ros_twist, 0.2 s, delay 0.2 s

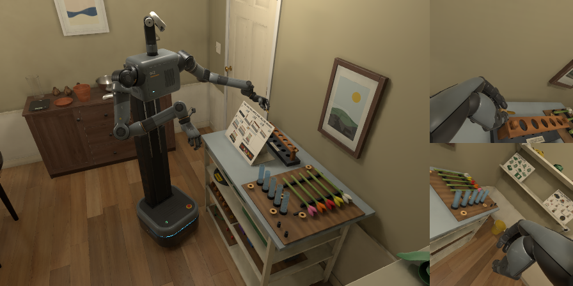R 489 -85 293, -1 0 -100, 99 -11 -1, 25, tips 17 26 123, 25 67 125, 6 68 125, -13 40 67. L 403 709 199, 76 -45 -47, -43 -89 16, 4, tips 17 -36 123, 24 -57 124, 6 -58 124, -14 -43 56. Base. Camera 1472 -927 1186, -58 59 -56, 71 70 0

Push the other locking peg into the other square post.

right_twist: {linear: {x: 0.000, y: 0.000, z: 0.000}, angular: {x: 0.00, y: 0.00, z: 0.00}}
right_gripper: {position: 0.025}
right_thumb: {thumb_x: 0.000, thumb_y: 0.000, thumb_z: 0.000}
right_index: {index_x: 0.000, index_y: 0.000, index_z: 0.000}
right_middle: {middle_x: 0.000, middle_y: 0.000, middle_z: 0.000}
right_ring: {ring_x: 0.000, ring_y: 0.000, ring_z: 0.000}
left_twist: {linear: {x: 0.030, y: -0.017, z: -0.086}, angular: {x: 0.00, y: 0.00, z: 0.00}}
left_gripper: {position: 0.000}
left_thumb: {thumb_x: 0.000, thumb_y: 0.000, thumb_z: 0.000}
left_index: {index_x: 0.000, index_y: 0.000, index_z: 0.000}
left_middle: {middle_x: 0.000, middle_y: 0.000, middle_z: 0.000}
left_ring: {ring_x: 0.000, ring_y: 0.000, ring_z: 0.000}
cmd_vel: {linear: {x: 0.000, y: 0.000}, angular: {z: 0.00}}
